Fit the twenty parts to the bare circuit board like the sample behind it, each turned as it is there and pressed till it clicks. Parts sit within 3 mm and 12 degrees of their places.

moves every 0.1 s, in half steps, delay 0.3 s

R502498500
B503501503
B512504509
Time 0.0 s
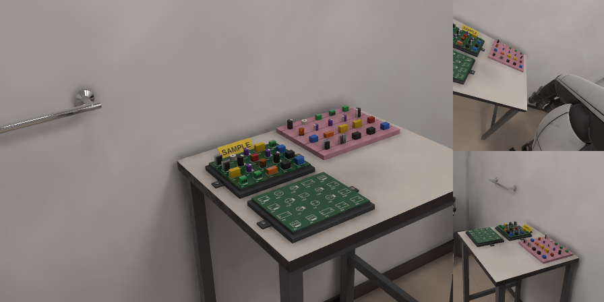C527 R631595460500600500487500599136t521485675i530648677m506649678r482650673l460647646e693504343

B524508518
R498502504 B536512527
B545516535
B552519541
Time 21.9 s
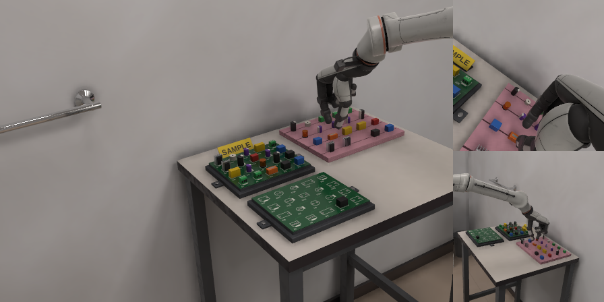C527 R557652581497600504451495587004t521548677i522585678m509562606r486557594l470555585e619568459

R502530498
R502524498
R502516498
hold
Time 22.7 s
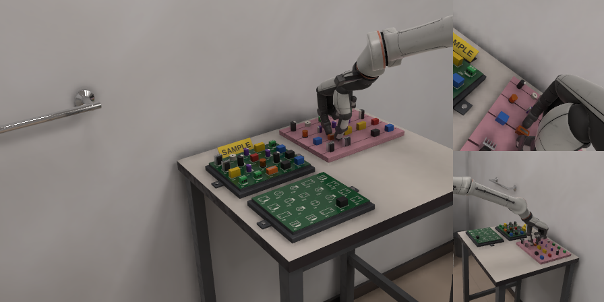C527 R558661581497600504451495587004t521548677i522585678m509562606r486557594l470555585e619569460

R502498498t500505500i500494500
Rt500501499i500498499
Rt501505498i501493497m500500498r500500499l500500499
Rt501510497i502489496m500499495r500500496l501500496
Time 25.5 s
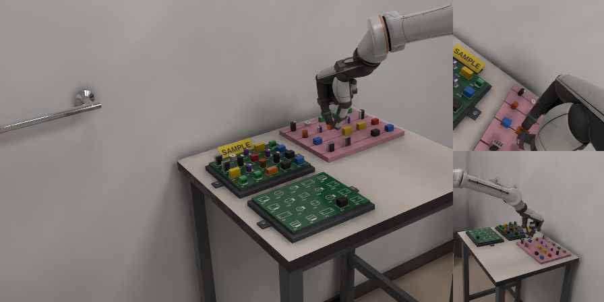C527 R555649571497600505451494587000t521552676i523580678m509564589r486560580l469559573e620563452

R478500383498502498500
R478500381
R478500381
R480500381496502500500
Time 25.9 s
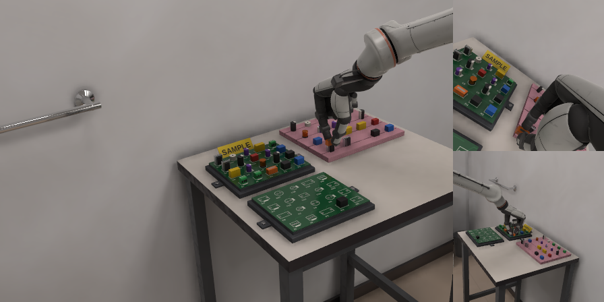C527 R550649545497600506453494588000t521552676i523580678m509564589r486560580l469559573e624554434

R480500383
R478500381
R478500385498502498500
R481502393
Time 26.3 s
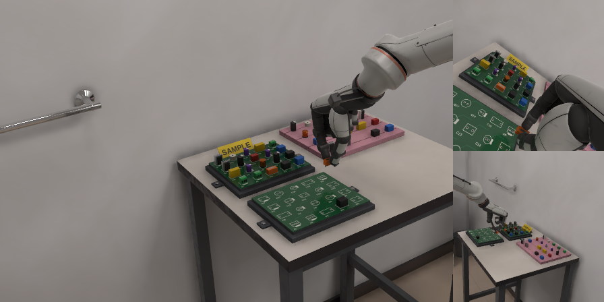C527 R545649520497600506454494589000t521552676i523580678m509564589r486560580l469559573e630549419

R484508413
R489522438496500500500
R494532464
R497534484
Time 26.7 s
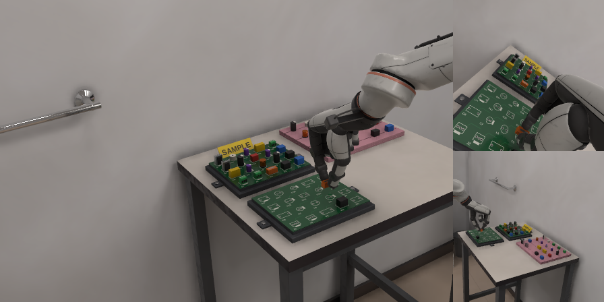C527 R540649497497600506455493589000t521552676i523580678m509564589r486560580l469559573e638547409

R500524494
R502512500
hold
hold
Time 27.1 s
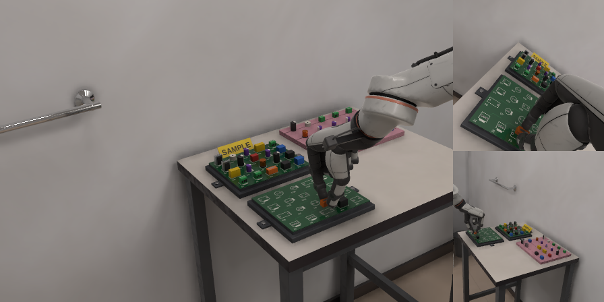C527 R538655490497600505455494589000t521552676i523580678m509564589r486560580l469559573e638547408

hold
R502498502498500498500
R500500502498498498500
R500502502
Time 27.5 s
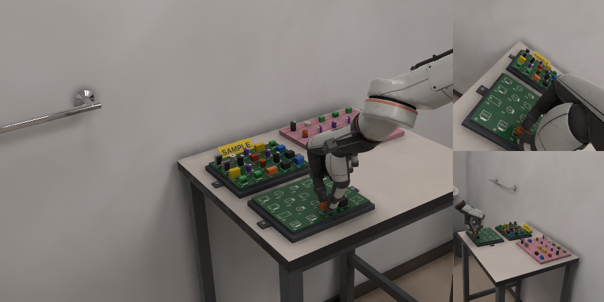C527 R538656490497600504455495589000t521552676i523580678m509564589r486560580l469559573e637547409

R502504500
R502504500
R502506500
R502504500
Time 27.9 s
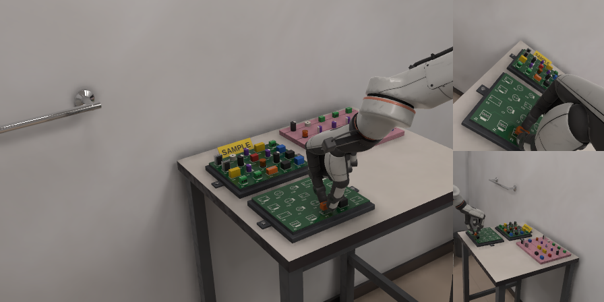C527 R538656490498600504455496589000t521552676i523580678m509564589r486560580l469559573e637547409

R502502500
R502500500
R502500500
hold
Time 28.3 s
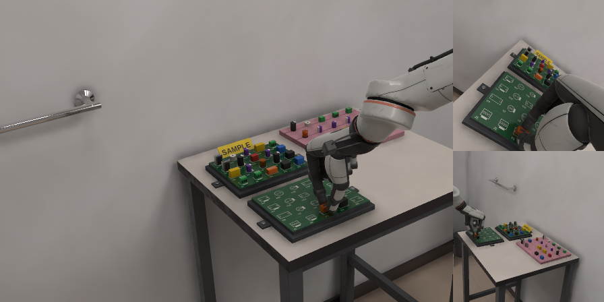C527 R538658490498600503455496589000t521552676i523580678m509564589r486560580l469559573e636548410

hold
Rt503523492i504478492m500499502r500500501l501500501
Rt505538483i507463482
R502502500t506546477i509456476m500500501
R502508498t506546477m500500499r500501499
R502510498l500500499
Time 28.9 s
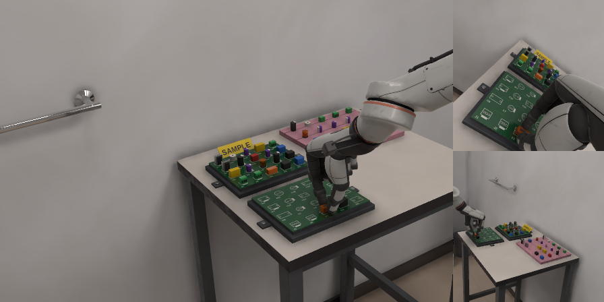C527 R538658490498600504455496589000t521552676i523580678m509564590r486560580l469559573e636548410

R504514498m500500499
R504518498r499501499
R506522496
R506526496
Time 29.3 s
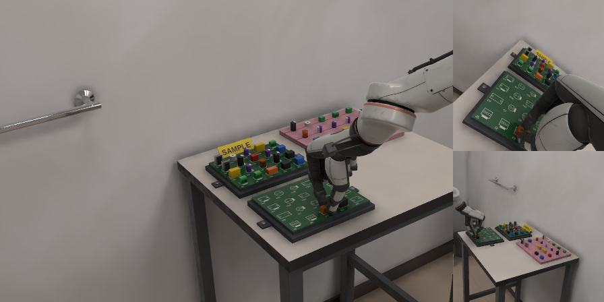C527 R538659490498600504455496589000t521554675i523579678m509563590r486561580l469559573e636547410

R506528496
hold
R506526496
R504520498i510455475m500500499
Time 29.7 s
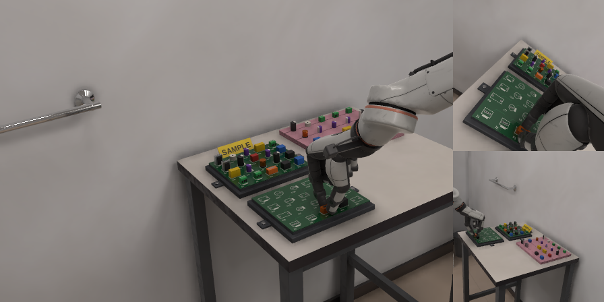C527 R538659490497600504455495589000t520555675i523580678m509564590r485561580l469559572e636547410

R504510500
R502500500
R502494502
R502492502
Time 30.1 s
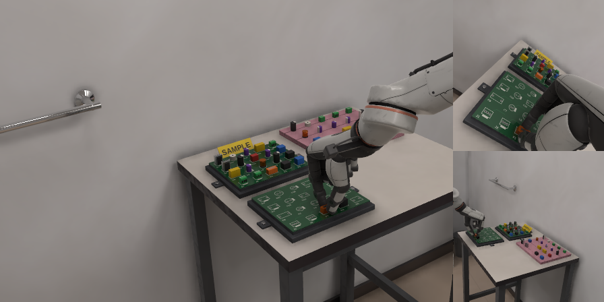C527 R538659490497600504455495589000t520555675i523580678m509564589r485561580l468559572e636548410

R502492500
hold
hold
R502496500t503524491i504476490
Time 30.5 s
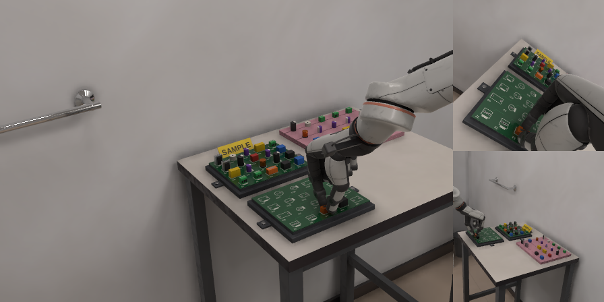C527 R538659490498600503455496589000t521554675i523580678m509564589r485561580l468559572e636548410

Rt500501500i500499500
Rt500499500i500501500
R502498500t500499500i500502500
Rt500499499i500502499
Rt500498499
Rt500497499i499503499
Ri499502500
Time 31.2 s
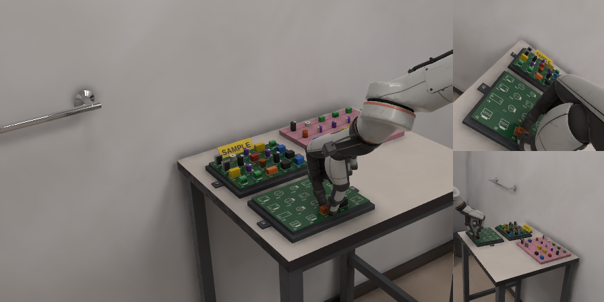C527 R538658490498600504455496589000t520551676i523582678m509564589r485561580l468559572e636547410

Rt501498501m500500503r500500504l500500503
R504500500i500501501m500498510r500497508l500499505
Rm500499507r500498505l501498505
R502500502m499499510r500497508l502497508
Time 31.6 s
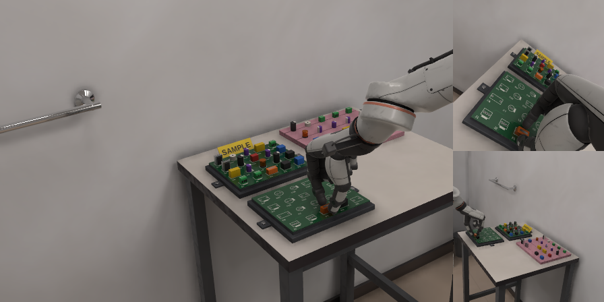C527 R538658490498600504455496589004t520549675i522585677m509564589r485561580l468559572e636548410

Rm499500507r500498506
Rm499500507r500499506l501499505
R502488500i500497499m500500504
R502470500t501505499i501493498m500500499r500500499l501500500
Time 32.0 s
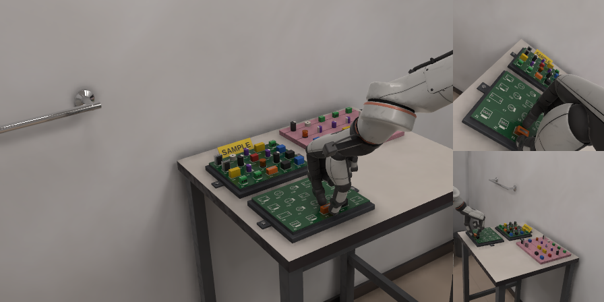C527 R539658490498600504455496589005t521548676i522586678m509562598r485559587l469557579e636548410

R511460516t501500500i500498499m500500501r500500501l500500501
R524464543t501504499i501496499m500500499r500500499l500500499
R537476572t500498501i499504501m500500502r500500502l500500501
R549488596
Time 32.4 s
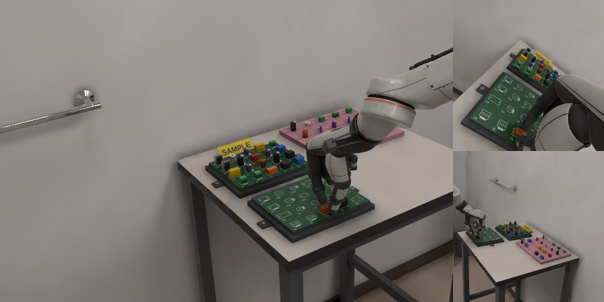C527 R539656490498600504455496589002t521548676i523583677m509562604r486557593l470556584e637547409

R555498607500498500500
R559500611
R559498611
R557498609504500502500
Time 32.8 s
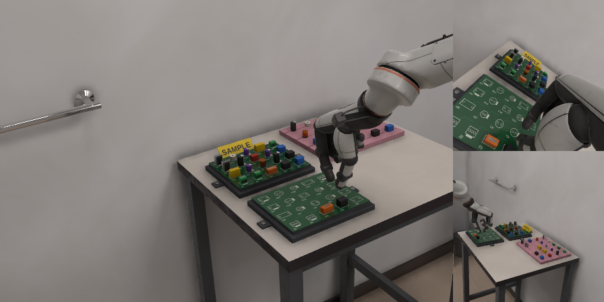C527 R546650504498600503454496589002t522549676i523583677m509562605r486557594l469556584e637547410

R557498611504498502500
R557498611
R557498609
R559500611
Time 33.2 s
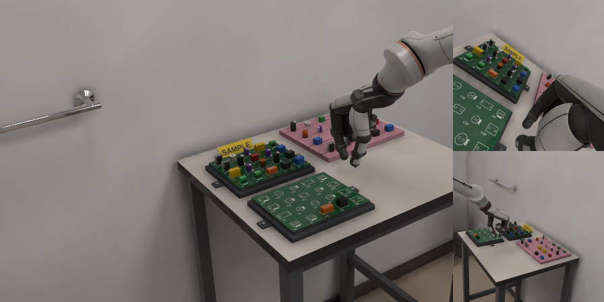C527 R558651528498600503453497588004t522548677i522584678m509562606r486557594l469556585e633549419

R557500607504500500500
R555498607504498500500
R553498602
R546500590
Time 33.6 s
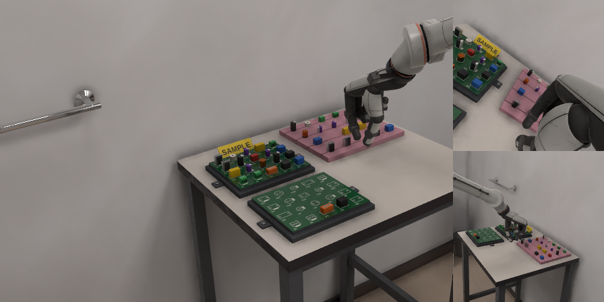C527 R571650552497600503452496588004t522548677i522584678m509562606r486557594l469556585e630552434

R535500566
R524502547
R515504525
R504502508
